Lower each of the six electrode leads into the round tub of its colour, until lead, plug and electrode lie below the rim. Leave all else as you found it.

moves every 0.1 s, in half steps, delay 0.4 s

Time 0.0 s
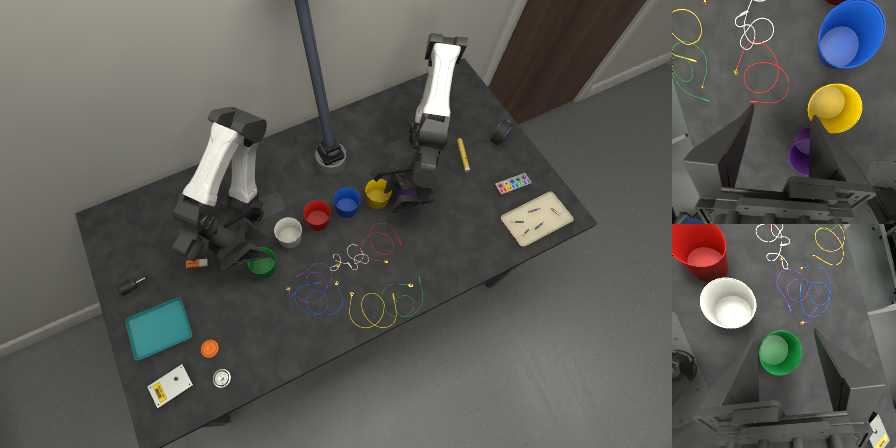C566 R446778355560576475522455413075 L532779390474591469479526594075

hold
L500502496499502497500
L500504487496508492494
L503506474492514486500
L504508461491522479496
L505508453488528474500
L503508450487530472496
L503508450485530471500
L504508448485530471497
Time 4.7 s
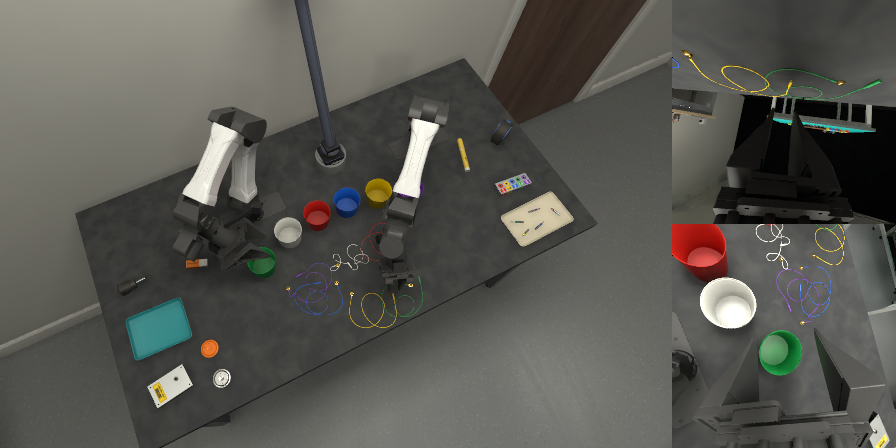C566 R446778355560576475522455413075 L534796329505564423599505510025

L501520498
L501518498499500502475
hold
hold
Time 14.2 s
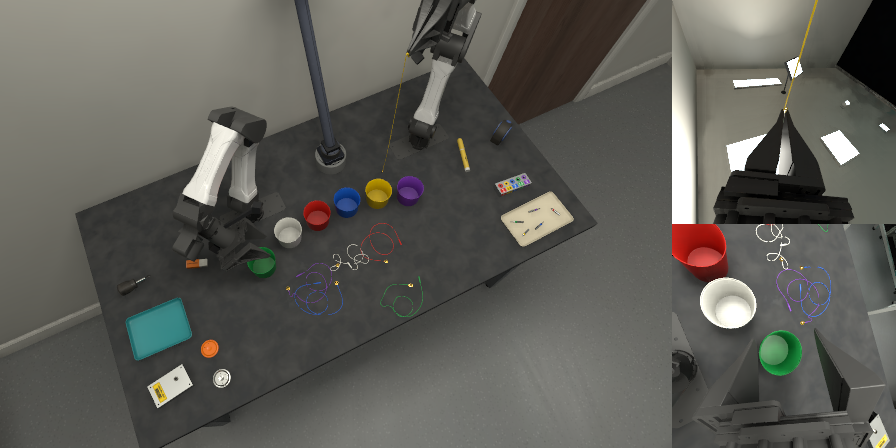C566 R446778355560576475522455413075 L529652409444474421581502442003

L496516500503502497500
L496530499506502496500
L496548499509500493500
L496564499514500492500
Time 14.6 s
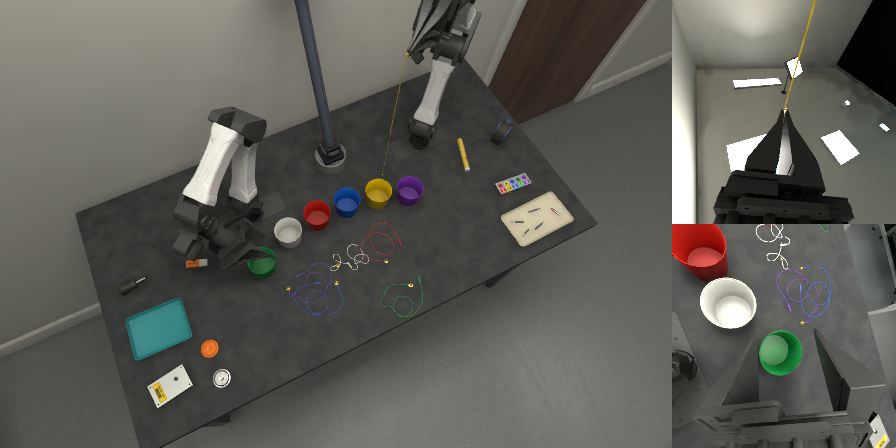C566 R446778355560576475522455413075 L529652409444474421581502442003

L497572501514500490500
L497576501515500488500
L499580502515500488500
L499582502515500488500
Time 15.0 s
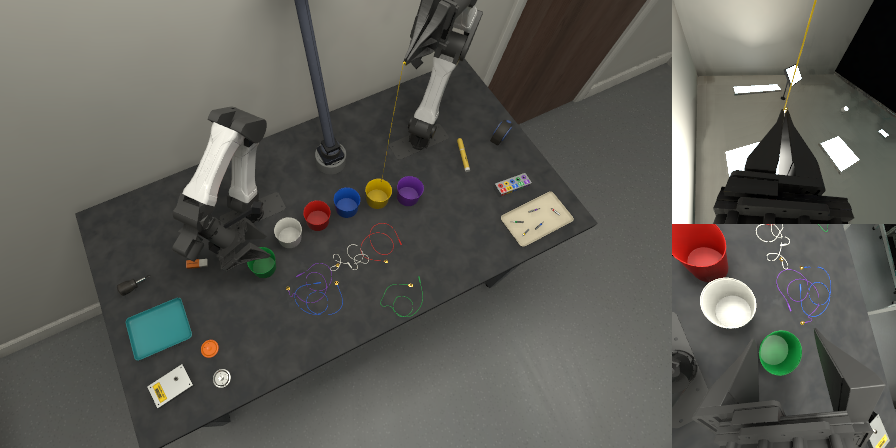C566 R446778355560576475522455413075 L529659409443479421581503441003

L500584500515500488500
L500582500515500488500
L500584500515500488500
L499584497515500488500
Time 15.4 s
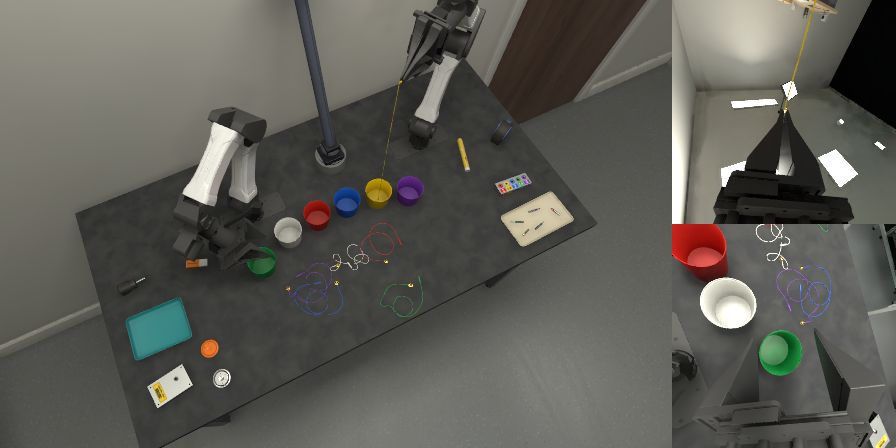C566 R446778355560576475522455413075 L528673409442491419581504441003

L497584497515500488500
L497584497515498488500
L497584497515498488500
L499582497515500488500
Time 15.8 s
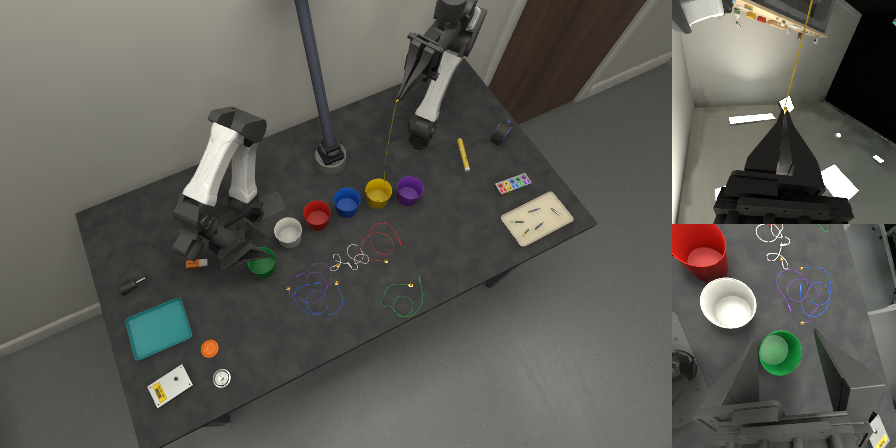C566 R446778355560576475522455413075 L528689409441504419581504441003

L499580497513500488500
L498580495513500488500
L499580491515500488500
L498582493515500488500
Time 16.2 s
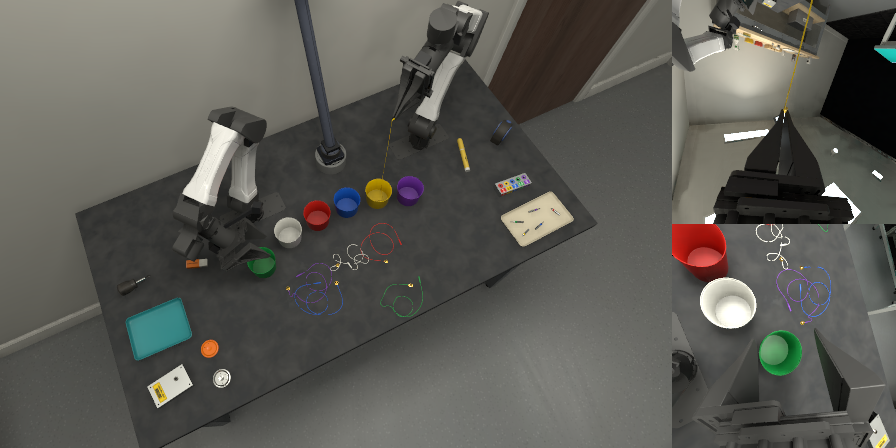C566 R446778355560576475522455413075 L527705409442516420582504442003

L499582497514500490500
L501584498512500490500
L501584498513500488500
L501582498513500488500
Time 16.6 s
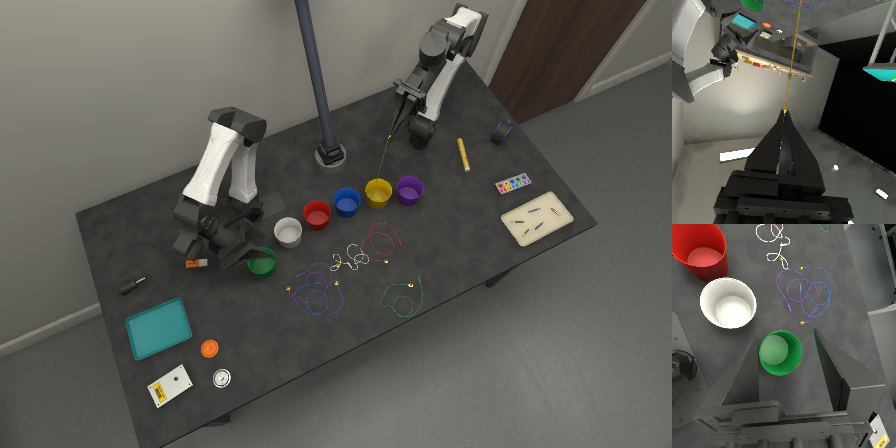C566 R446778355560576475522455413075 L527720408444528422581504442003

L500580500514500490500
L499582497514498490500
L499580497512498490500
L499580497512500490500
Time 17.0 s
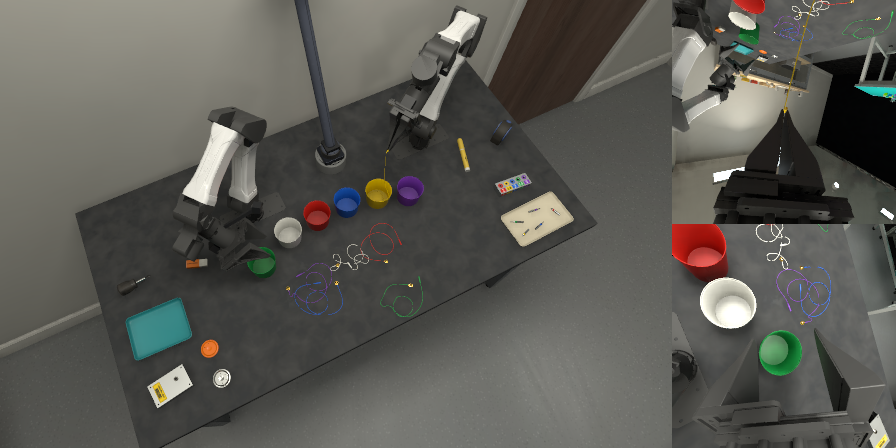C566 R446778355560576475522455413075 L527736408446539426582504442003

L499582497514500490500
L499582497514500490500
L501582498512500490500
L501582498512500490500
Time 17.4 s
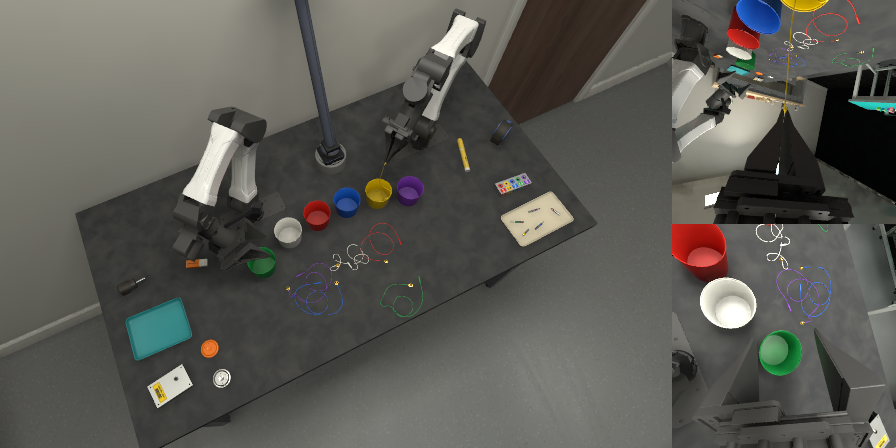C566 R446778355560576475522455413075 L526751408449549429582504443003

L499582497512500492500
L499576497510500491500
L499568497509500493500
L498554499507500494500
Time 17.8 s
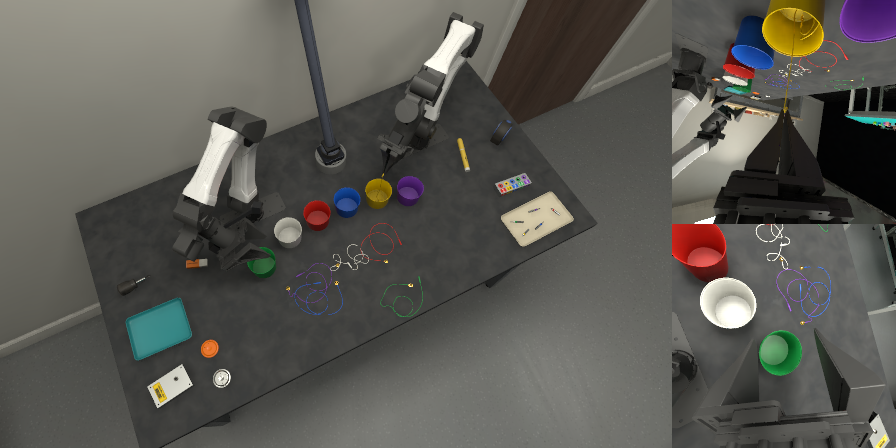C566 R446778355560576475522455413075 L526766407452558435582504443003

L500538500
L500522500
hold
hold
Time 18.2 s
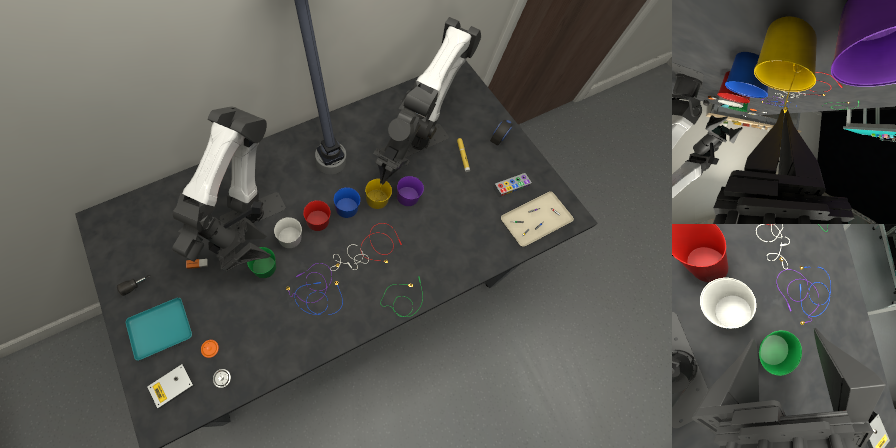C566 R446778355560576475522455413075 L526780407455565439582504443003

hold
L498524495
L493546491
L491558490
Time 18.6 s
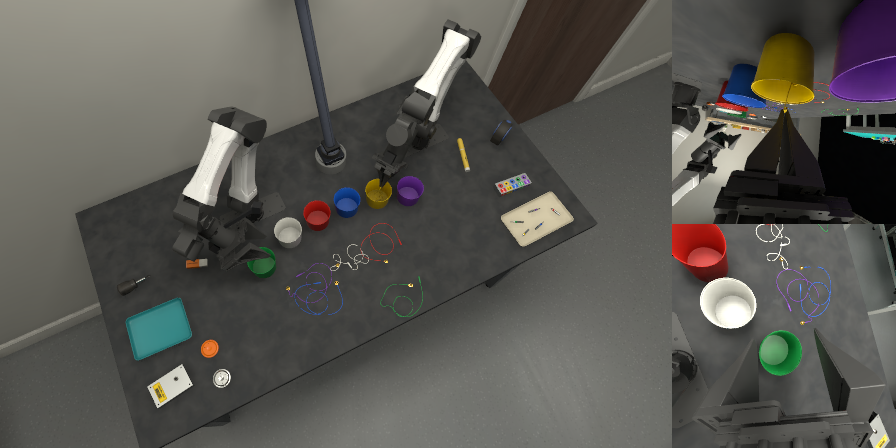C566 R446778355560576475522455413075 L526784407456566440582503443003

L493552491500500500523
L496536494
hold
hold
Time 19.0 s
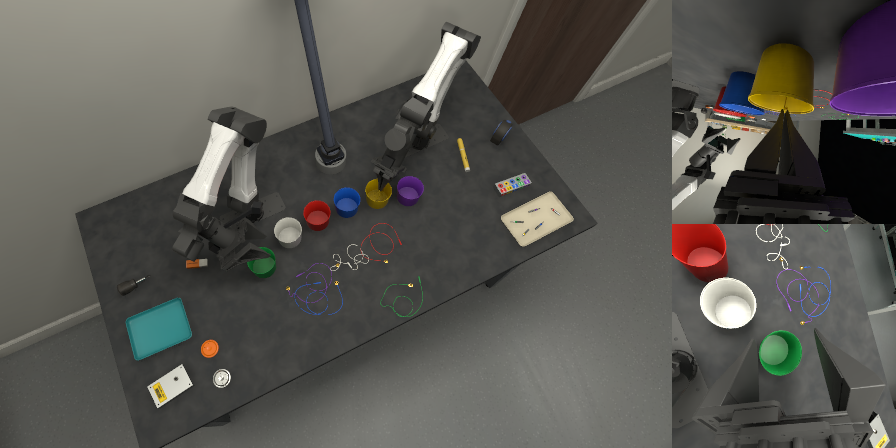C566 R446778355560576475522455413075 L525789407456566440582503443003

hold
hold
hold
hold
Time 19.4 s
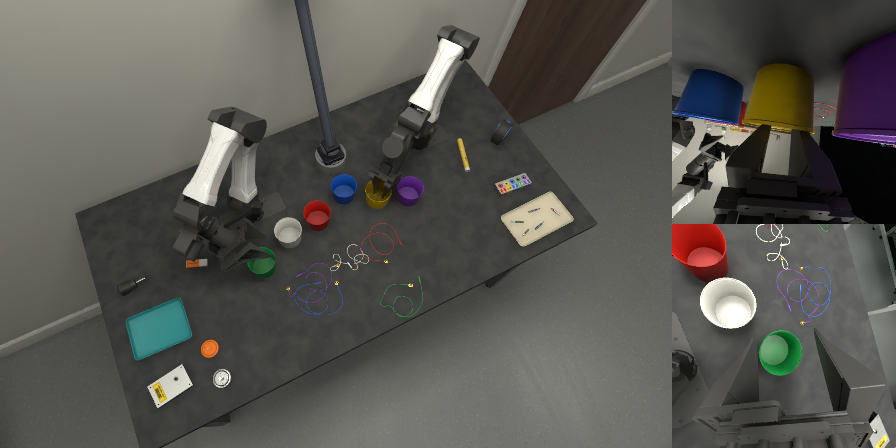C566 R446778355560576475522455413075 L524795406456566440582503443026

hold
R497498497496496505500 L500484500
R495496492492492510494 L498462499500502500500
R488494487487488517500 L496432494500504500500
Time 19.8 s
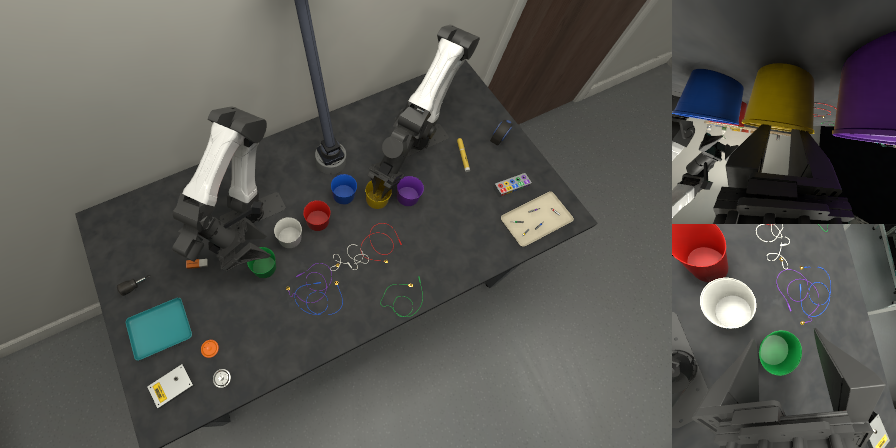C566 R446778355560576475522455413075 L524795406456566440582503443026

R485494484483484524496 L490416488500508500500
R481494482481480529500 L469422467500512500500
R479494482478478530495 L449444447501514498500
R477492481478478530500 L433478433501516498500
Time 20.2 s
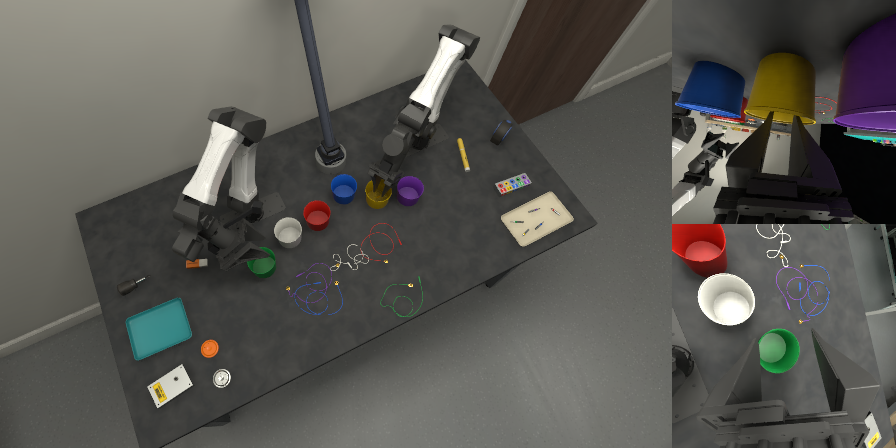C566 R446777354557578475526453416069 L524791405455566440582503443026

R477492481477478532496 L426506424501516498500
R479492482477478532500 L421520420501516498500
R480490480477478532496 L418522415501514498500
R480490480477478532500 L419520413501514498500
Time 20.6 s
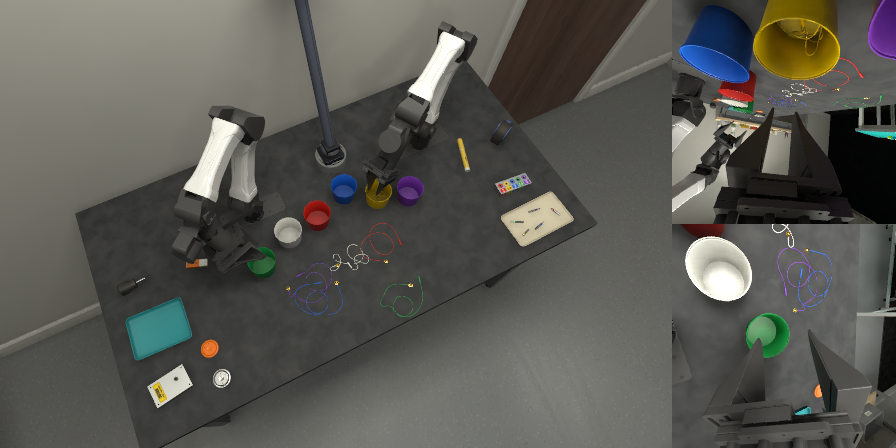C566 R442776350546584471545449427060 L517778398451566443577503437026

R480490480477478532496 L421520413501516498500
R481490482478478530500 L421520413500516500500
R481488482477478532496 L417524412500516500500
R479490482477478532500 L417526414501516498500
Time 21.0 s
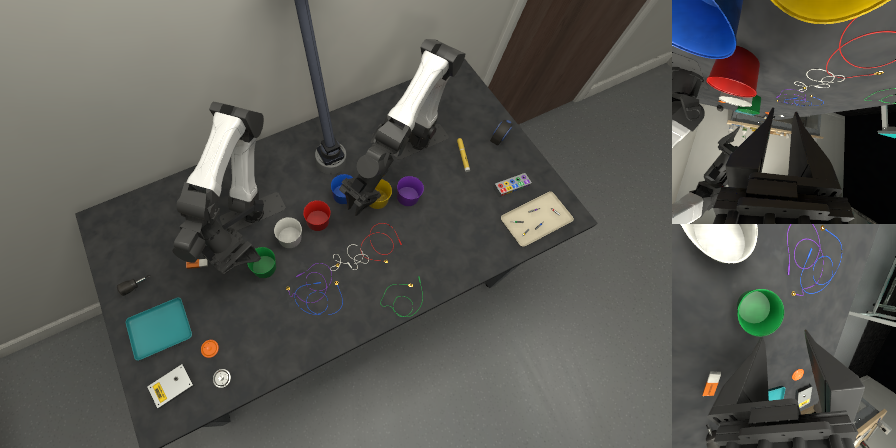C566 R439774347533587464565451442052 L502781382446567448571503429026

R480490480477478532496 L420526417501516498500
R479490477477478532500 L423526420501516498500
R479488477478478530496 L431524428503514499500
R480488478478478530500 L448520445503512499500
